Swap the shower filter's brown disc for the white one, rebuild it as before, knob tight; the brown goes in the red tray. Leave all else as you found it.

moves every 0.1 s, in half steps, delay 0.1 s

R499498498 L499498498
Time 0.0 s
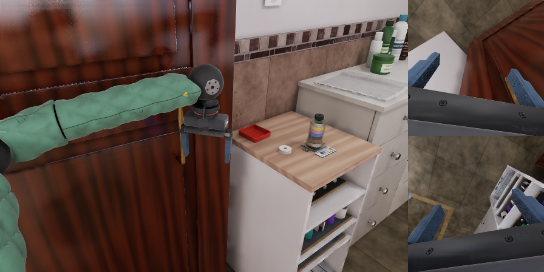C528 R651589375500600500405500532110e699552258 L500606422500600500405500532110e388568364

B501498503
B502493509
L499496498 B504485519
B506478529
R503498497 B509471540
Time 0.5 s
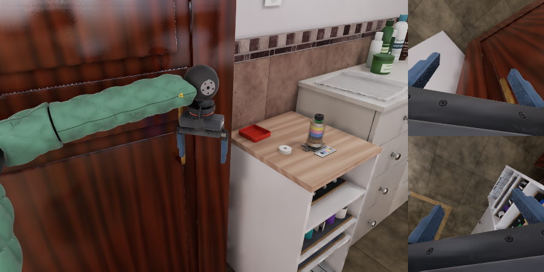C528 R649589379501600500404501528110e700552263 L496606421500600500404500528110e388568361

B512464548
B514458556
B516452564
B518447571
B519443576
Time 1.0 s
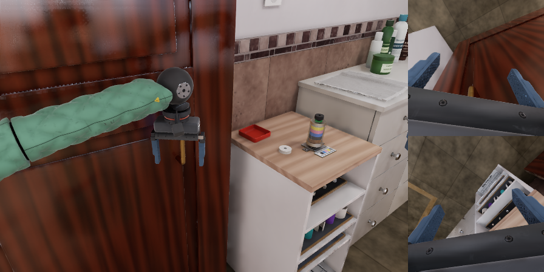C528 R635589406501600500400501507110e711552306 L477606414500600500400500506110e385568330

B520441580
B522438584
B523436586
B523435588
B523436588
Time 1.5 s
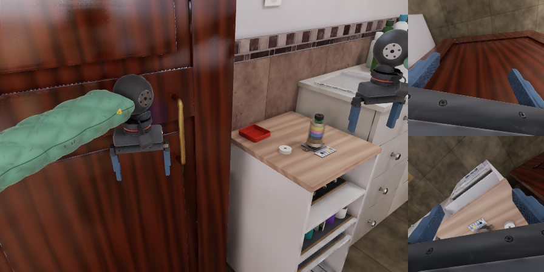C528 R612589433501600500402501480110e712552351 L458606400500600500402500480110e389568298

B522437586
B522439583
B520442578
B519446573
B516451566
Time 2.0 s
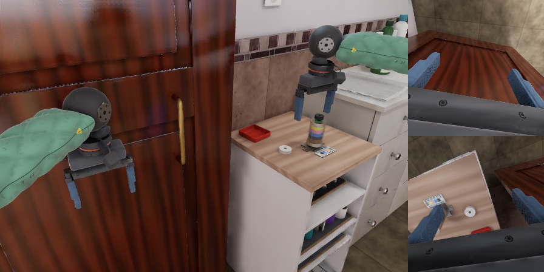C528 R576589457500600500413500451110e694552414 L440606377500600500413500451110e408568255

B515456559
B512462551
B510469541
B507477532
B505484522
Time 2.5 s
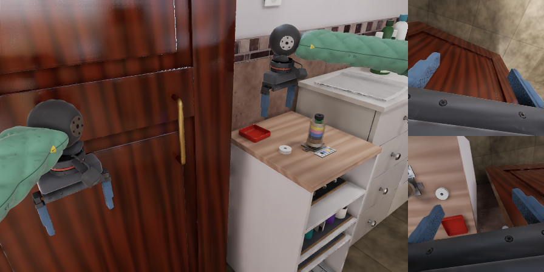C528 R556589464500600500422500437110e680552439 L434606363500600500422500437110e421568239

B502491512
hold
hold
hold
hold
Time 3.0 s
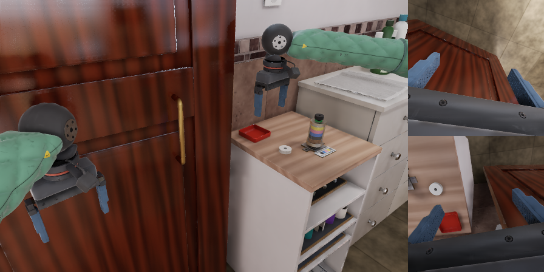C528 R552589464500600500424501435110e675552445 L433606360500600500424500435110e425568234

hold
hold
hold
R507496501500510500500
R514498507500522500500
R526498516500542500500
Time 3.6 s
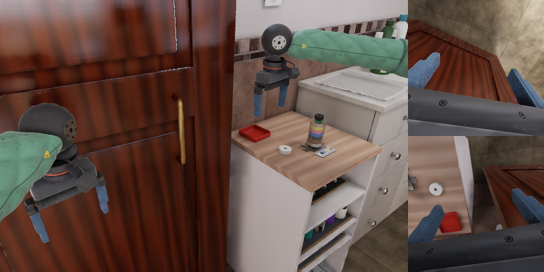C528 R552589465501600500421501439110e676552445 L433606360500600500424500435110e425568235

R537498522500556500500
R545496527501568502500e524502495
R546496529501574502500e525496492
R546496529500576500500
R546498529500576500500
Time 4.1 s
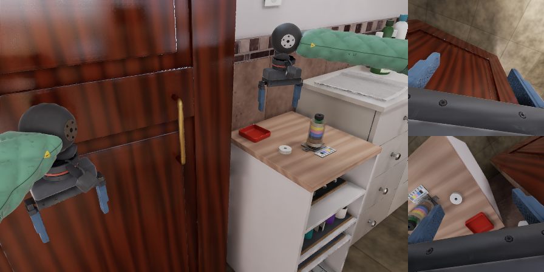C528 R560589470500600500402500482110e683552443 L433606360500600500424500435110e425568235

R546498529500576500500
R549496530500576500500e521502494
R546496529500574500500e519498493
R546496529500576500500e517498493
R545496527500576500500
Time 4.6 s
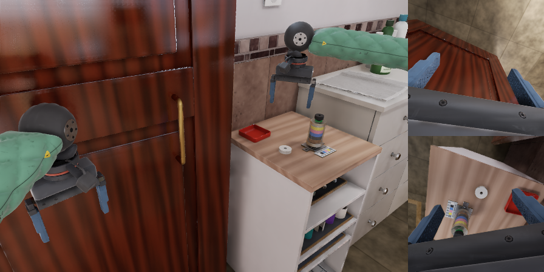C528 R572589479500600500412500548110e692553441 L433606360500600500424500435110e425568235

R545496527500576500500
R546498529500574500500
R547498531499576498500e513500495
R546496529499576498500
R545494527500576500500
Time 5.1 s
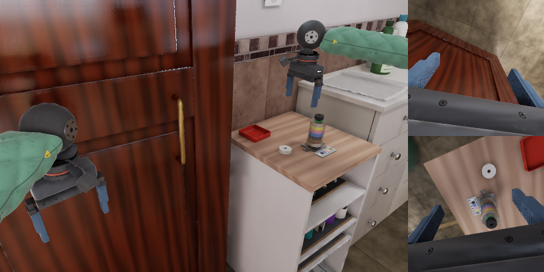C528 R585589487500600500467500595110e701555438 L433606360500600500424500435110e425568235

R545496527500576500500
R545498527502576499500e509502496
R543496528502574499500e509496494
R546496529500576500500
R546496529500576500500
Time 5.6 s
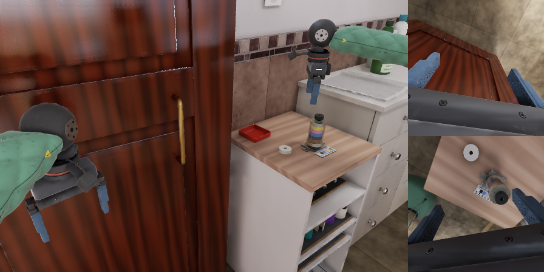C528 R597589495500600500533500594110e708557435 L433606360500600500424500435110e425568235

R545496527499576498500
R543496528500576500500e506500498
R541496527500574500500
R532498520502560499500
R522502513501546497500
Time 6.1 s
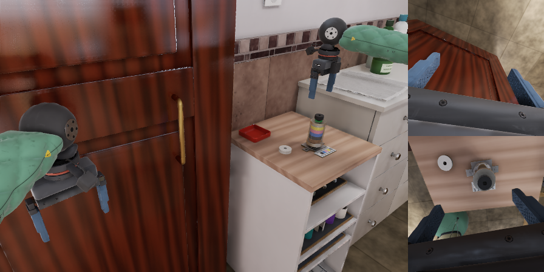C528 R607589502499600500581501559110e712558434 L433606360500600500424500435110e425568235

R513510506499524498500
R510516503500510500500
R506514500
hold
hold
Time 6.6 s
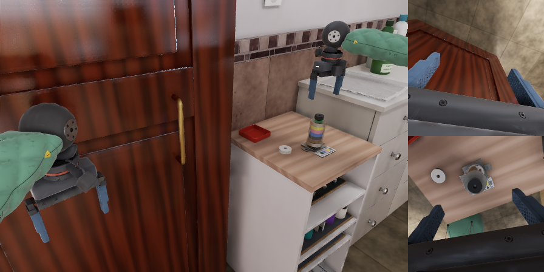C528 R611593505500600500592500540110e714560434 L433606360500600500424500435110e425568235

hold
hold
hold
R500494496
R500492496
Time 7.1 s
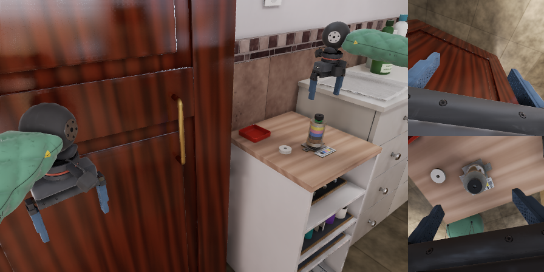C528 R611592505500600500592500540110e714560434 L433606360500600500424500435110e425568235

hold
R499494496
hold
hold
R501498497500510500460
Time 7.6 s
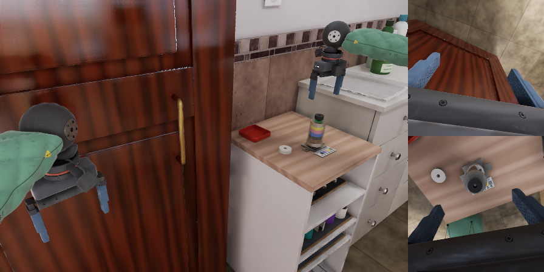C528 R610592504500600500592500540110e714560434 L433606360500600500424500435110e425568235

R500502496500524500460
R499506496500544500460e486488503
R499510496500562500465
R499512496500578500500
R501516497499586498500
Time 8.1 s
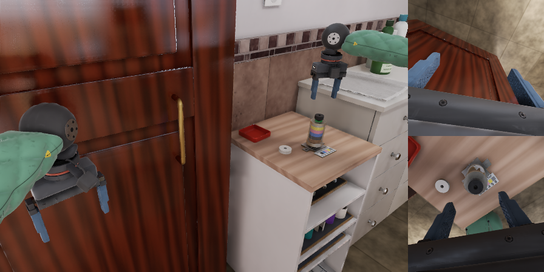C528 R610594504500600500600500506060e714559433 L433606360500600500424500435110e425568235

R501518497499588498500e489494504
R499518496500590500500e489492504
R498514494502588499500e490502506
R500516496500586500500e491516510
R500516496500586500500e489516511
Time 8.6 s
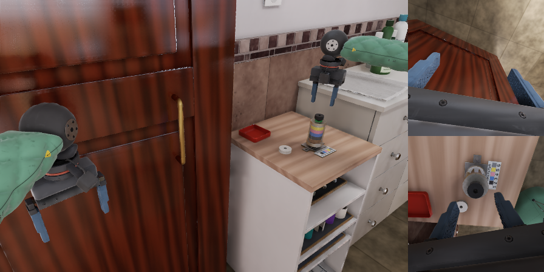C528 R610599504500600500575500434058e714560433 L433606360500600500424500435110e425568235

R499516498500588500500e488506509
R499516496500588500500e488498507
R499516496500588500500e489494504
R500514496500584500500
R501512497500576500500
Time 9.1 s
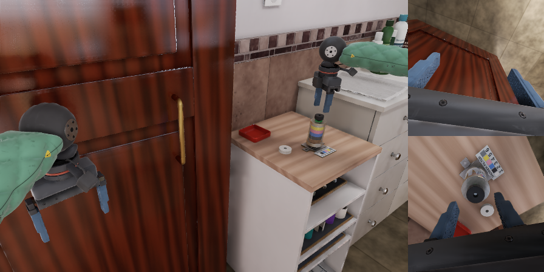C528 R610605504500600500501500400058e715562433 L433606360500600500424500435110e425568235

R501508497500558500500
R499504498500536500500
R499500496500518500500
hold
hold
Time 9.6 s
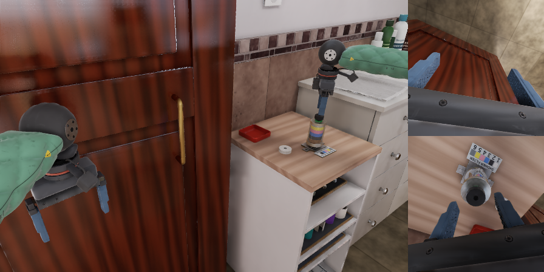C528 R610607504500600500471500404058e715563433 L433606360500600500424500435110e425568235

hold
R501508497500498500490
R499518498
R499526498
R499524498
R501522497e491516510
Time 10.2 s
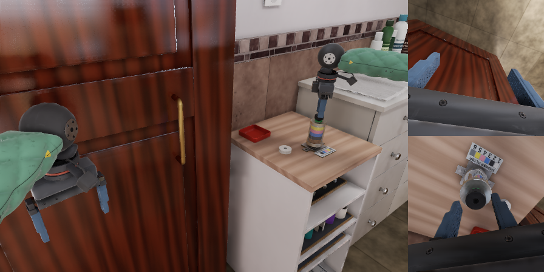C528 R610611504500600500472500404048e716565434 L433606360500600500424500435110e425568235

R501518497e489516511
R501510497e488510509
hold
hold
hold
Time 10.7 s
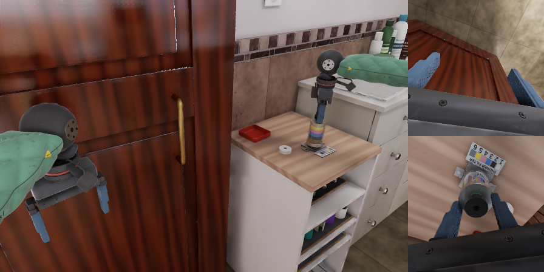C528 R610615504500600500472500404048e716568434 L433606360500600500424500435110e425568235

R501496497500500500460
R501498497500500500460
R499498498500500500460
R499496496502500499465
hold
hold
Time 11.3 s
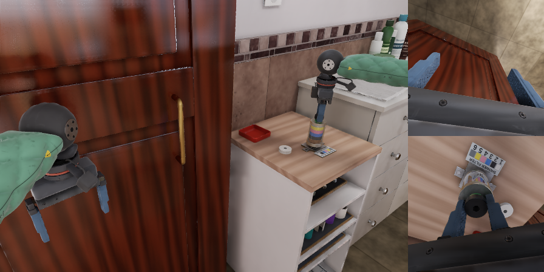C528 R610615504500600500472500404032e716568434 L433606360500600500424500435110e425568235

R499496498500494500500
R499496498500480500500
R499496498502478499500
R499496498502486499500
hold
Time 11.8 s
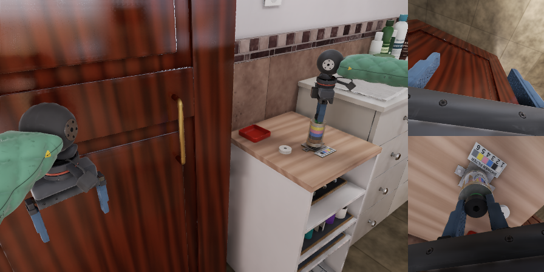C528 R610615504500600500483500402032e716568434 L433606360500600500424500435110e425568235

hold
hold
hold
R499496498500470500500
R499496498500436500500
R499496496502408499500e488498507
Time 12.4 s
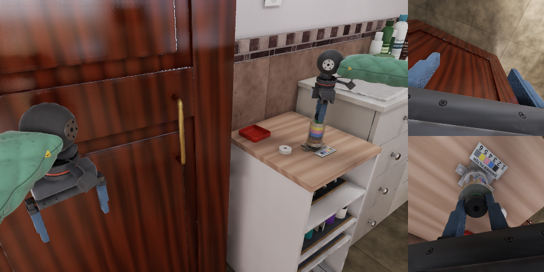C528 R610615504500600500496500400032e716568435 L433606360500600500424500435110e425568235

R499496496503396501500
R499496496501388502500
R499496496501386502500e488502507
R499496496501384502500
R499496496501386502500
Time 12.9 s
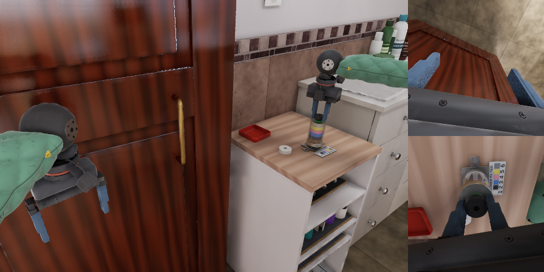C528 R610615504501600500578499438032e716570435 L433606360500600500424500435110e425568235

R499496496501388502500e490500506
R500496496501386502500
R500496496501386502500
R500496496499386503500e490504506
R500496496499386503500
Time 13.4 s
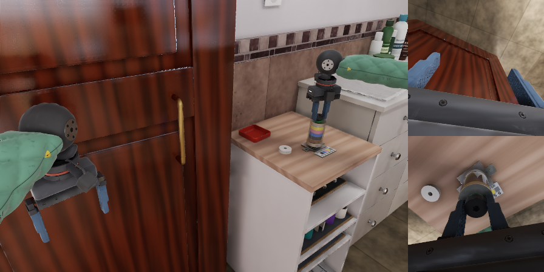C528 R610615504501600500591499540032e716571435 L433606360500600500424500435110e425568235

R500496496499386503500
R500496496499388503500e490500506
R500496496498386501500
R500496496498386501500
R501496497498386501500
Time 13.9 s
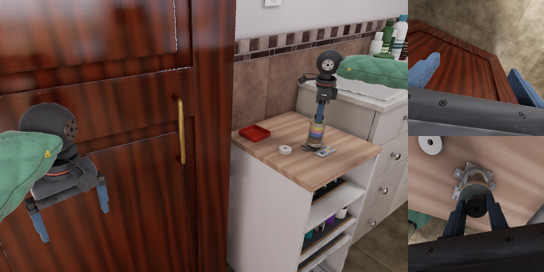C528 R610615504501600501525499597032e716572435 L433606360500600500424500435110e425568235

R503496497498388501500e488500507
R503496497498386501500
R501496497498388501500
R501496497497388499500e486500508
R501496497499386498500
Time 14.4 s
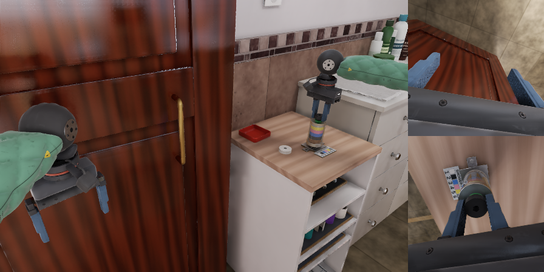C528 R610615504500600501425499567032e716574436 L433606360500600500424500435110e425568235

R501496497499388498500
R501496497499388498500e486498508
R501496497499388498500
R501496497499386498500
R501496497499390498500e486498508
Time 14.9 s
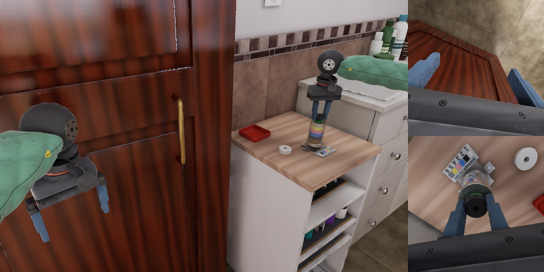C528 R610615504500600500404500474032e716575436 L433606360500600500424500435110e425568235

R501496497502402499500
R499496498502420499500
R499496498502450499500
hold
hold
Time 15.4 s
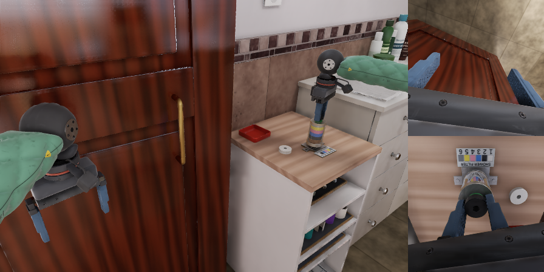C528 R610615504500600500434500425032e716576436 L433606360500600500424500435110e425568235

R499496498502500499500
R499496498502500499511
hold
hold
hold
R501494497500506500500
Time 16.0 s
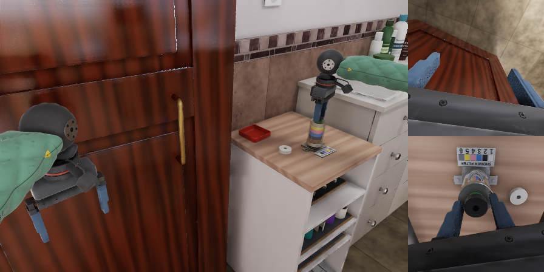C528 R610615504500600500434500425043e716576436 L433606360500600500424500435110e425568235

R501494497500532500500e487490505
R501496497500562500500
R500496496500590500500
R499496496500604500500e487492505
R499496498500612500500
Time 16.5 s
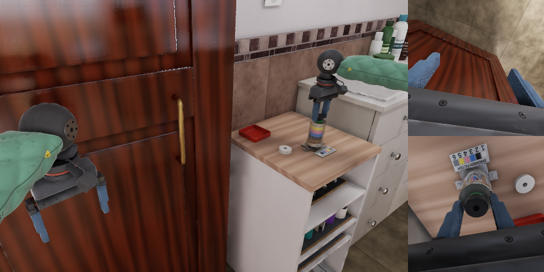C528 R610615504500600500407500464043e716575436 L433606360500600500424500435110e425568235

R499494498500616500500
R501496497500618500500e489490504
R501498497500616500500
R500496496500616500500
R499496496500614500500
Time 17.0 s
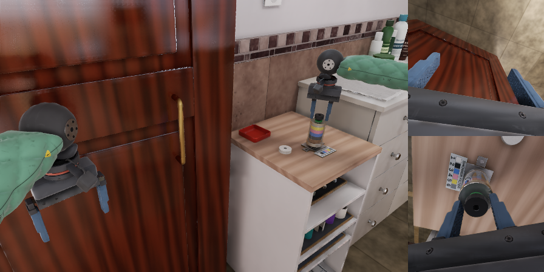C528 R610615504500600500421500561043e716574436 L433606360500600500424500435110e425568235

R499496498500614500500e487490505
R499496498500614500500
R500494496500614500500
R500496496500614500500e489490504
R501496497500616500500
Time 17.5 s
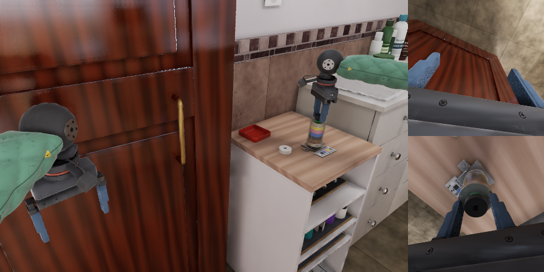C528 R610615504500600500498500600043e716573436 L433606360500600500424500435110e425568235

R499494498500614500500
R501496497500614500500e487492505
R499498498500616500500
R500496496500614500500
R500496496499614498500e485490506
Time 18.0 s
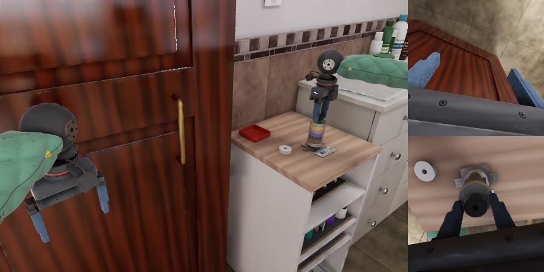C528 R610615504500600500589500545043e716572435 L433606360500600500424500435110e425568235

R501496497499614498500
R499494498500614500500
R499496498500614500500e487490505
R501496497500614500500
R499496498500616500500
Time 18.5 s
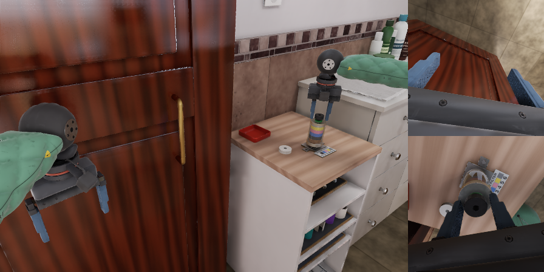C528 R610615504500600500586500448043e716570435 L433606360500600500424500435110e425568235

R500498496500616500500e487490505
R499496498499616498500
R500494496499614498500
R500496496500600500500e487490505
R501496497500582500500
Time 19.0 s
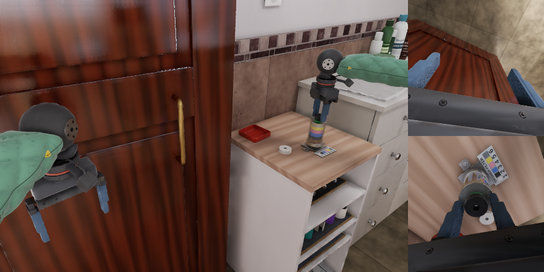C528 R610615504500600500502500400043e716569435 L433606360500600500424500435110e425568235

R499496498500548500500
R499496498500518500500
hold
hold
R500496496500500500485
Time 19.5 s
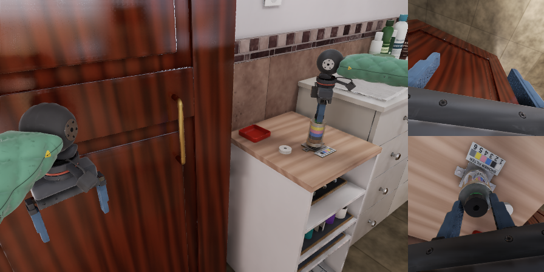C528 R610615504500600500473500404043e716568435 L433606360500600500424500435110e425568235

hold
hold
hold
R499496498502494499500
R499496498502468499500
R499496498500438500497
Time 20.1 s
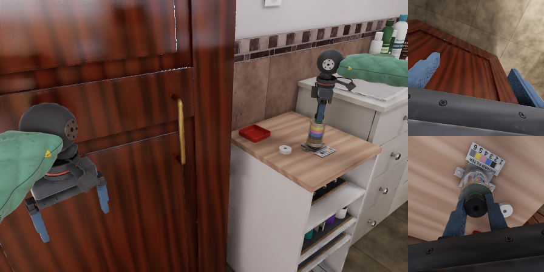C528 R610615504500600500475500403031e716568435 L433606360500600500424500435110e425568235

R501496497500410500500e486500508
R501496497500394500500
R500496496500386500500e488500507
R500496496500384500500
R499496496500384500500e488500507
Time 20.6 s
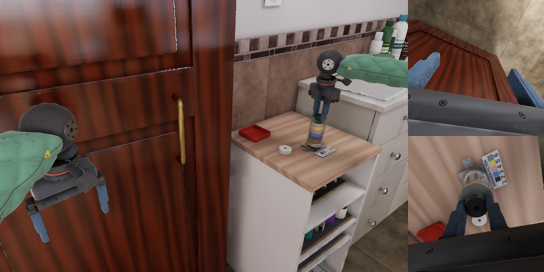C528 R610615504500600500548500412031e716569435 L433606360500600500424500435110e425568235

R499496496500386500500
R500496496500384500500e488500507
R500496496500384500500
R500496496500384500500
R500496496500386500500e488500507
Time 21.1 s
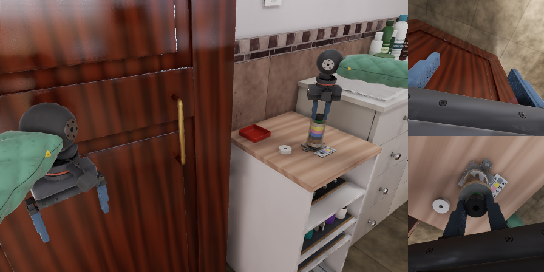C528 R610615504501600500600499505031e716571435 L433606360500600500424500435110e425568235

R500496496500386500500
R500496496500386500500
R500496496498384501500e488502507
R500496496498386501500
R500496496500386500500
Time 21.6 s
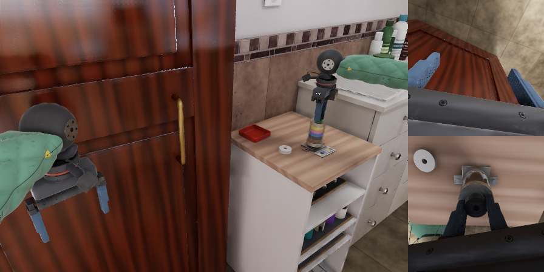C528 R610615504500600500557500582031e716572435 L433606360500600500424500435110e425568235

R501496497500384500500e488500507
R501496497500384500500
R501496497500382500500
R501496497500386500500e488500507
R501496497500384500500
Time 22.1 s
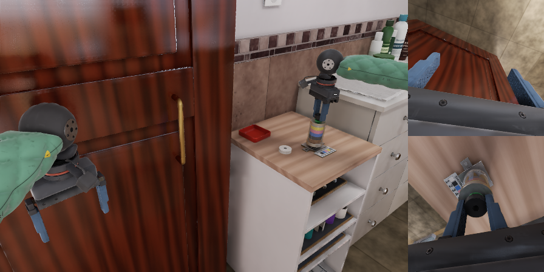C528 R610615504500600500461500592031e716573436 L433606360500600500424500435110e425568235

R501496497500384500500
R501496497500384500500e486500508
R501496497500384500500
R501496497500386500500
R501496497500382500500e488500507
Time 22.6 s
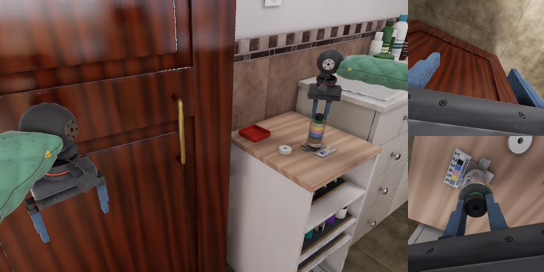C528 R610615504500600500400500505031e716575436 L433606360500600500424500435110e425568235

R501496497500386500500
R501496497500398500500
R501496497500416500500
R501496497500450500500e489492504
hold
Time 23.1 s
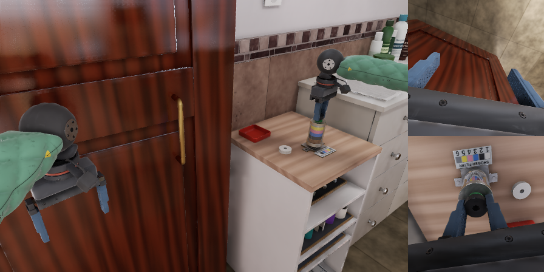C528 R610614504500600500431500427031e716575436 L433606360500600500424500435110e425568235

hold
R501496497500500500500
hold
hold
R501496497500502500512
hold
